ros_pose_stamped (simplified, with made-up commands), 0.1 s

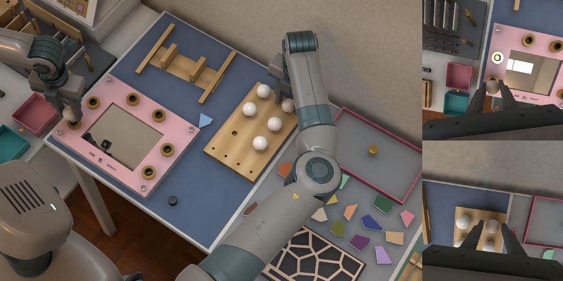R 781 -155 834, 0 0 -100, -7 -100 0, 52. L 449 320 865, 0 1 -100, 27 -96 -1, 37. Base. Camera -43 -431 2226, 40 25 -88, 51 -86 -2
right_pose: {position: {x: 0.7808, y: -0.1554, z: 0.8335}, orientation: {x: -0.999, y: 0.037, z: 0.000, w: 0.000}}
right_gripper: {position: 0.0520}
left_pose: {position: {x: 0.4493, y: 0.3199, z: 0.8648}, orientation: {x: -0.991, y: -0.134, z: 0.002, w: 0.003}}
left_gripper: {position: 0.0366}
base: {forward: 0.0000, left: 0.0000, turn_left: 0.000}

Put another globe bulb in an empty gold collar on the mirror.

right_pose: {position: {x: 0.7807, y: -0.1552, z: 0.8259}, orientation: {x: -0.999, y: 0.037, z: 0.000, w: 0.001}}
left_pose: {position: {x: 0.4492, y: 0.3200, z: 0.8652}, orientation: {x: -0.991, y: -0.134, z: 0.001, w: 0.003}}
left_gripper: {position: 0.0332}
base: {forward: -0.0001, left: -0.0001, turn_left: 0.000}
